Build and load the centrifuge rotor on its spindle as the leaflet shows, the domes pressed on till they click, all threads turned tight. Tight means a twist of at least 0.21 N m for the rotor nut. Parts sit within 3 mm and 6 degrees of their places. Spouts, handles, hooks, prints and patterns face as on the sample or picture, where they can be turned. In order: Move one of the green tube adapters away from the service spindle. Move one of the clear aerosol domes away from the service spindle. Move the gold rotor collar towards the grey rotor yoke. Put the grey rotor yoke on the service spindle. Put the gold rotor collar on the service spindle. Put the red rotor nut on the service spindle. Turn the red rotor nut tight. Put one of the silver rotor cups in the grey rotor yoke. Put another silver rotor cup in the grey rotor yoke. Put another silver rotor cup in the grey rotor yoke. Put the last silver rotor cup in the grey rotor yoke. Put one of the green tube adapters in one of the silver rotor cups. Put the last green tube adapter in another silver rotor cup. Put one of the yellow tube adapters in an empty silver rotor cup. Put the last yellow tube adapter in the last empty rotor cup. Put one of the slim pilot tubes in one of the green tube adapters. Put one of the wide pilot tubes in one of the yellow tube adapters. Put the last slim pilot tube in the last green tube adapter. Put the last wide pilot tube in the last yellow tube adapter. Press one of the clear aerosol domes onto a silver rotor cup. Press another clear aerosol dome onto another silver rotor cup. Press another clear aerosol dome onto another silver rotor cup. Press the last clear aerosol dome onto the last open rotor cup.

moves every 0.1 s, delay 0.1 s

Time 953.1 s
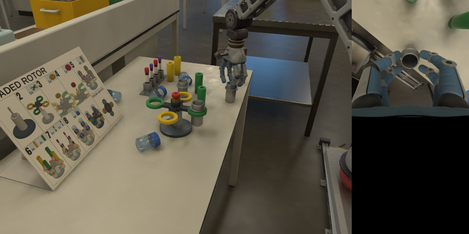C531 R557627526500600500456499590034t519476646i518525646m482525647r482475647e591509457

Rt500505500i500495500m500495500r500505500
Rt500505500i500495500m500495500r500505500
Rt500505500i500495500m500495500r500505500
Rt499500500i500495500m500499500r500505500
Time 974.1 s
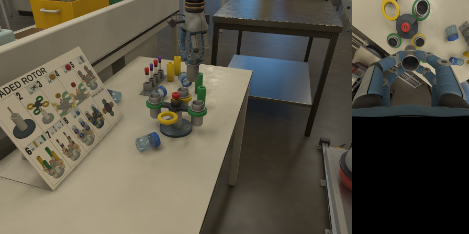C531 R510584481500600501456499590018t519483645i518517646m482518645r482482645e579492423

R470509457
R471514459
R475522464
R480528471
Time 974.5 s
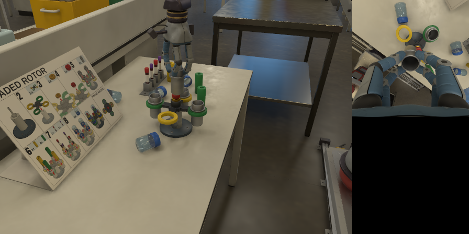C531 R497589463500600501456499590018t519483645i518517646m482518645r482482645e572494417

R488526483
R495518493
R499509499
Ri501478490m501479491r501522490
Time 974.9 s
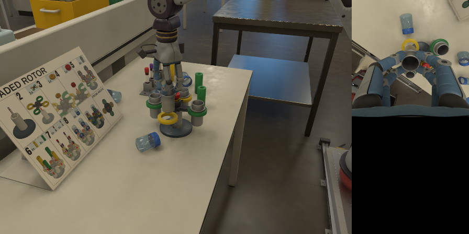C531 R492599456500600500456500590018t519483645i518517646m482518645r482482645e568496416

Ri501478490m501479491r501522490
Ri501478490m501479491r501522490
Ri501478490m501479491r501522490
Ri501478490m501479491r501522490
Ri501478490m501479491r501522490
Ri501478490m501479491r501522490
Ri501478490m502479491r501522490
Ri502478490m502479491r502522490
R500501500i502478490m502479491r502522490
R499504499i502478490m502479491r502522490
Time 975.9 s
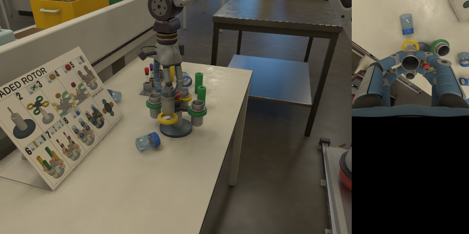C531 R492599457499600500456500590018t519483645i518517646m482518645r482482645e568496417

R499508499i502478490m502479491r502522490
R499512499i502478490m502479491r502522490
R500516500i502478490m502479491r502522490
R500520500i502478490m502479491r502522490
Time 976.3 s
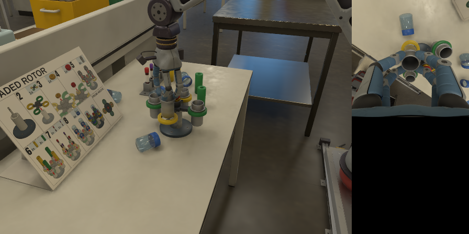C531 R492605456500600500456500590018t519483645i518517646m482518645r482482645e566498417

R500522500i502478490m502479491r502522490
R501524500i502478490m502479491r502522490
R501523500i502478490m502479491r502522490
R500518500500500501500i502478490m502479491r502522490
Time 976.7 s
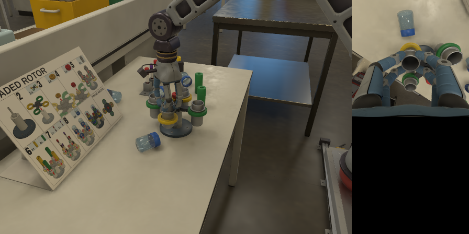C531 R492615456499600500456500590018t519483645i518517646m482518645r482482645e563501419

R500513499i502478490m502479491r502522490
Ri502478490m502479491r502522490
R500501500i502478490m502479491r502522491
Ri502478490m502479491r502522491
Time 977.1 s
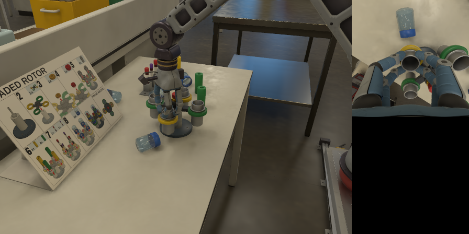C531 R492618456499600500456499590018t519483645i518517646m482518645r482482645e562502420

Ri502478490m502479491r502522491
R500500500t499510496i502483493m502484494r502517494
Rt500504499i501494498m501494498r501506498
R500501500t500499500i500501500m500501500r500500499
Rr500499500
hold
Rt500499500i500500499m500501500
Rt500497500i500502500m500502500r500498500
Rt500492500i500508500m500507500r500493500
Rt499490500i500510500m500510500r500490500
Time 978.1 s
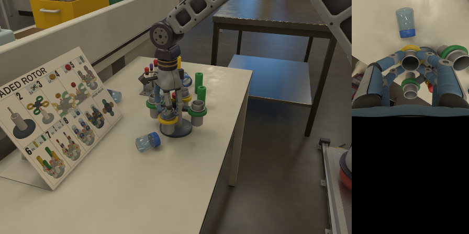C531 R492619456499600500456499590026t519479646i518521646m482522646r482479646e562502420

Rt499494501i500508501m500507501r500493501
Rt499499501i500501501m500501501r500499501
R500493500t500504501i500496501m500496501r500504501
R500482500m500495500r500505500
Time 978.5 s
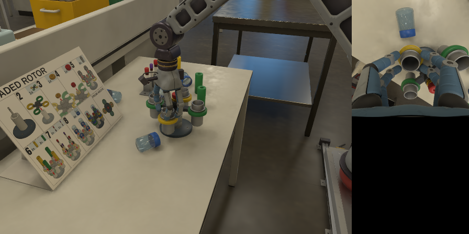C531 R492618456499600500456499590040t518472647i518529647m482528647r482472647e562502420

R503472506500501500500t500503499i500495499m500495499r500505499
R507468514500504499500t500501500i500499500m500499500r500501500
R515472526500510499500i500499500m500499500
R521481538499515500500
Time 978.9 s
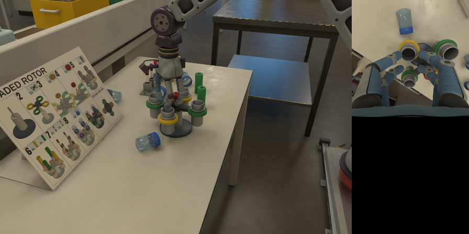C531 R494606460499600500460499592033t518476647i518524647m482524647r482476647e568498420

R525491546499519500500
R526499548500521500500
R527505548501521499500
R527509548500521499500
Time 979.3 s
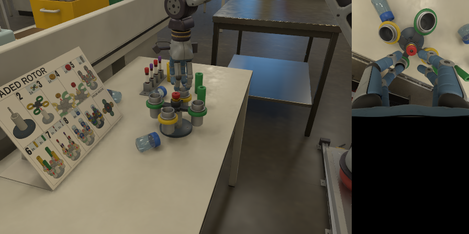C531 R504603477499600499484500599032t518476647i518524647m482524647r482476647e572498427

R526513547500521500500
R525515546500521500500
R525518544501518499500
R523521542501515499500
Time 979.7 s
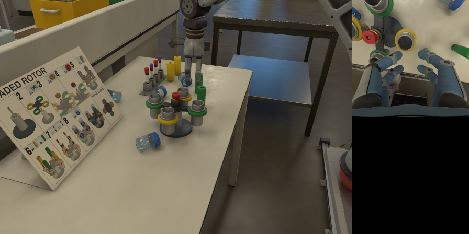C531 R517609500499600499520501598032t518476647i518524647m482524647r482476647e576504441

R518521532500511500500
R511519520
R505512510501501500500
hold
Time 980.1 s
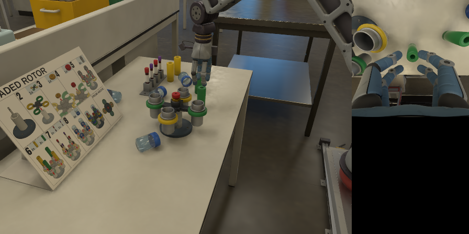C531 R524618512499600499532501595032t518476647i518524647m482524647r482476647e576509448

R500500500
hold
hold
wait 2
R500508499
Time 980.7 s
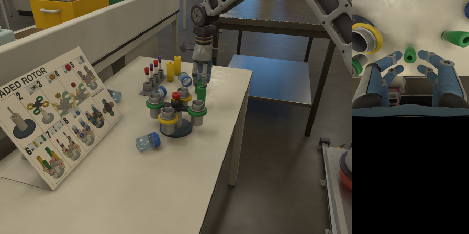C531 R525618512500600500532500595032t518476647i518524647m482524647r482476647e576509448

R500515499500501500500t500502500i500498500m500498500r500502500
R500515499t500506500i500495500m500495500r500506500
R501511499i500495500
R500507500t500506500i500495500m500495500r500506500
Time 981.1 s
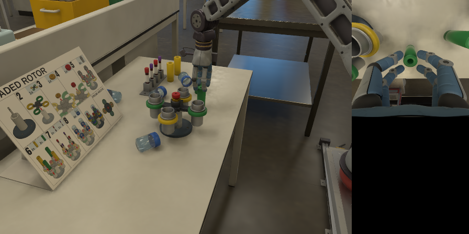C531 R525624512500600500533500594024t518480647i518520647m482520647r482480647e575511449

R500502500t500506500i500495500m500495500r500506500
Rt500506500i500495500m500495500r500506500
Rt500506500i500495500m500495500r500506500
Rt500503500i500495500m500498500r500506500
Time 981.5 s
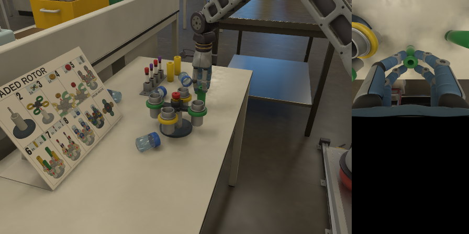C531 R525624512500600500533500594012t518487647i518515647m482516647r482486647e575511449

Rt500503498i500495498m500495498r500505498
Rt500508496i500487494m500487494r500512494
Rt500513494i500481491m500480491r500519491
Rt500513494i500481491m500480491r500519491
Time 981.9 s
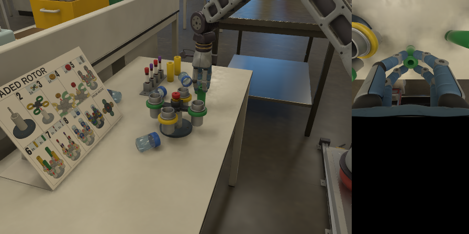C531 R525624512500600500533500594008t519489646i518513646m482513646r482488646e575511449

R500500500m500482492r500519491
R500499500
R500491500i500483492
R500480498
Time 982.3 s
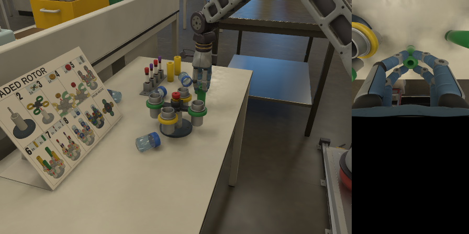C531 R525624512500600500533500594005t519490645i518512645m482513646r482488646e575511449

R499467492
R498459485
R496458475
R495462468
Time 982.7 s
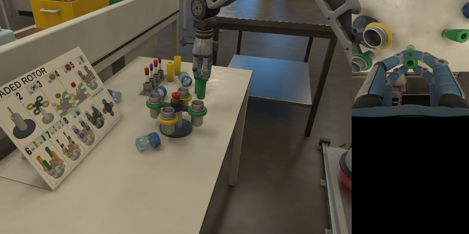C531 R524607506499600500533500594004t520491645i518511645m482513646r482488646e579502441

R495466462500500500500
R494469459
R493474455
R493478454
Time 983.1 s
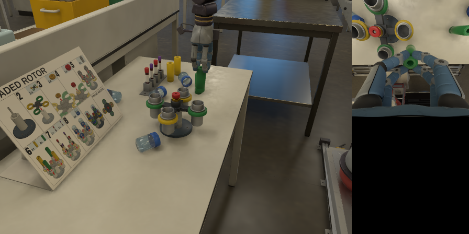C531 R521593488499600501533500594004t520491645i518511645m482513646r482488646e583492427

R494484454
R494491457
R495500468
R497506481
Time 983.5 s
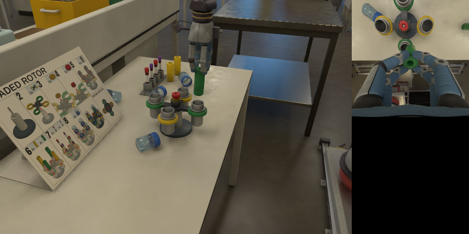C531 R518589470499600501533500595004t520491645i518511645m482513646r482488646e586487417

R499506492
hold
hold
hold
hold
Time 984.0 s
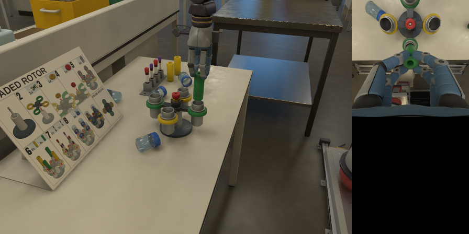C531 R517591468499600500533500594004t520491645i518511645m482513646r482488646e586487416

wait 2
R499503500499500499500
R498506500498500498500
R498509500
R499511500
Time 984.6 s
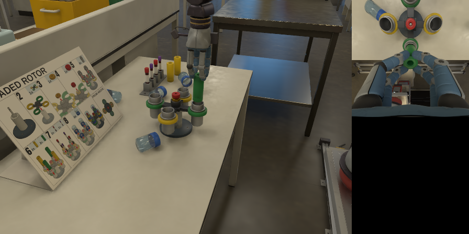C531 R517593468501600498533501594004t520491645i518511645m482513646r482488646e584488418

R500515500
R500518500
R500522500
R500526500
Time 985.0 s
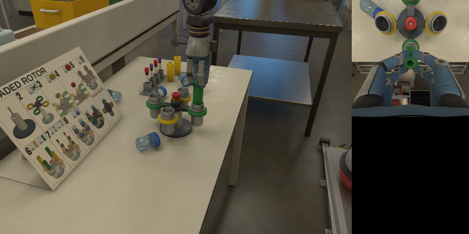C531 R517601468501600498533501594004t520491645i518511645m482513646r482488646e581490420

R500528500
R500527500
R500522500
R500516500
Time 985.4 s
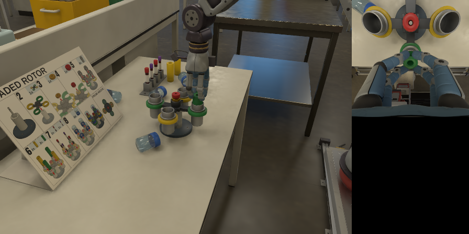C531 R517611468501600498533501594004t520492645i518511645m482513646r482488646e578493422

R500508500
R500502500
hold
hold
R500501500i500484493
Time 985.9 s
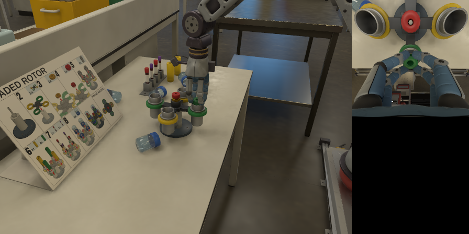C531 R517614468501600498533501594004t520492645i518511645m482513646r482488646e576494424

Rt499504498i500490496m500489495r500512494
Rt499493500i500503499m500501499r500499498
Rt499486501i500511501m500510500r500490500
Rt499486502i500513502m500511502r500489501
Rt499489501i500513502m500511501r500489501
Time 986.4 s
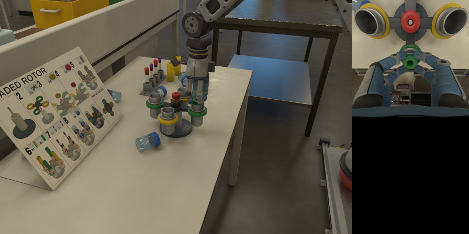C531 R517614468501600498533501594024t519479646i518519646m482520646r482480646e576494424

Rt500496501i500507501m500506501r500495501
Rt500499500i500501500m500501500r500499500
R500499500t500501500
R500491500
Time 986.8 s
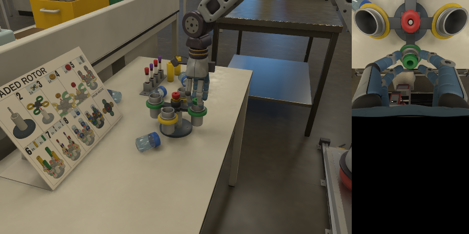C531 R517614468501600498533501594034t518475647i518525647m482525647r482475647e576494424

R500484502t500501500
R501482512
R501486524
R503491538
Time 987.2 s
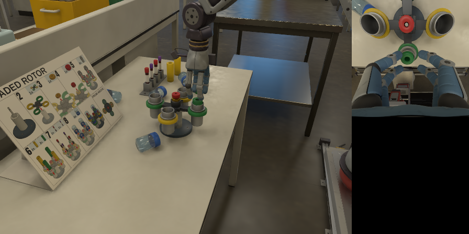C531 R517608473501600498533501594032t518476647i518524647m482524647r482475647e578493424

R504496548
R505499553501499500500
R504501554
R504503554
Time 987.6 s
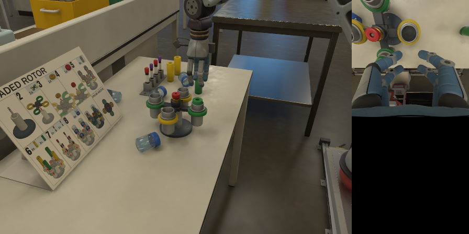C531 R519607495501600499532501595032t518476647i518524647m482524647r482475647e577500436

R504505554
R504505553501500501500
R504507553
R504508553
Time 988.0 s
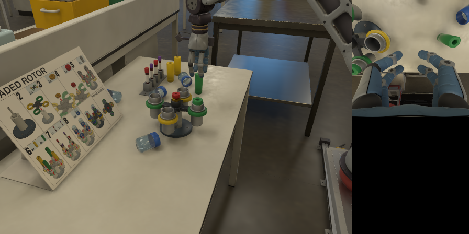C531 R522609519500600499532501595032t518476647i518524647m482524647r482475647e575511450

R504510553
R504512551
R504515546501500501500
R503515534
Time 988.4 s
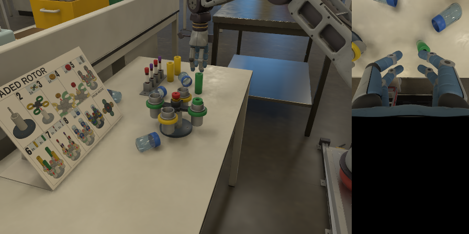C531 R524614541500600499532501595032t518476647i518524647m482524647r482475647e574528464

R502513521
R500509509
hold
hold
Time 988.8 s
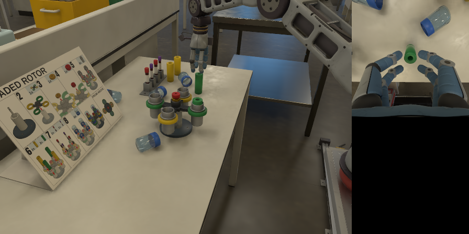C531 R524618546499600500532500595032t518476647i518524647m482524647r482475647e574535468

hold
hold
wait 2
R501507500
R501515500t500502500i500498500m500498500r500502500
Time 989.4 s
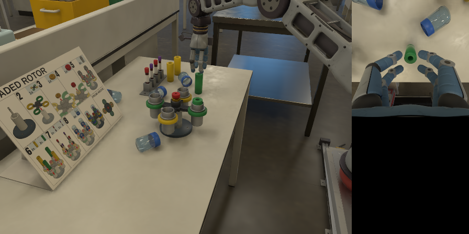C531 R524619546499600500532500595032t518476647i518524647m482524647r482475647e574534468

R501516500500501500500t500505500i500495500m500495500r500505500
R501511500t500505500
R501506500t500505500i500495500m500495500r500505500
Rt500505500i500495500m500495500r500505500
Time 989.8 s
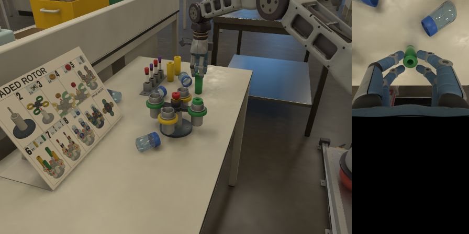C531 R525624546499600500533500594022t518482647i518520647m482519647r482480647e573536469

Rt500505500i500495500m500495500r500505500
Rt500505500i500495500m500495500r500505500
Rt500505500i500495500m500495500r500505500
Rt500499500i500495500m500500499r500505500
